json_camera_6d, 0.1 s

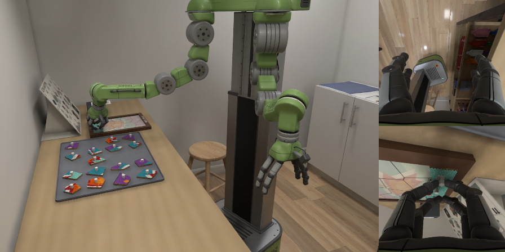R -487 -6 1547, -29 61 74, -84 21 -50, 8, tips 18 -12 146, 18 12 146, -18 7 145, -18 -7 144. L 290 178 916, 1 93 36, -94 13 -31, 126, tips 18 74 147, 18 -74 147, -18 -74 147, -18 74 147. Base. Camera 601, -1 -93 -37
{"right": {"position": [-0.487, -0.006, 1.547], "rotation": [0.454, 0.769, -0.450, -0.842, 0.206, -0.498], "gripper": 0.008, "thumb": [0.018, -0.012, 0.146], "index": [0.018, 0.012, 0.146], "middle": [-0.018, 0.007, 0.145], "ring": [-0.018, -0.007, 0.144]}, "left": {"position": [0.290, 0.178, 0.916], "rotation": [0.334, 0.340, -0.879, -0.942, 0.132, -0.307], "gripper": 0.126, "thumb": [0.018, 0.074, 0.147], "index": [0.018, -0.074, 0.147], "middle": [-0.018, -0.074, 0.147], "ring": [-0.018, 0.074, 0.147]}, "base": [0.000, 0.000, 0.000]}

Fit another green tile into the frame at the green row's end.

{"right": {"position": [-0.488, -0.005, 1.547], "rotation": [0.454, 0.769, -0.451, -0.842, 0.205, -0.499], "gripper": 0.000, "thumb": [0.018, -0.008, 0.145], "index": [0.018, 0.007, 0.145], "middle": [-0.018, 0.006, 0.144], "ring": [-0.018, -0.006, 0.144]}, "left": {"position": [0.290, 0.177, 0.916], "rotation": [0.334, 0.341, -0.879, -0.942, 0.132, -0.307], "gripper": 0.126, "thumb": [0.018, 0.074, 0.147], "index": [0.018, -0.074, 0.147], "middle": [-0.018, -0.074, 0.147], "ring": [-0.018, 0.074, 0.147]}, "base": [0.000, 0.000, 0.000]}
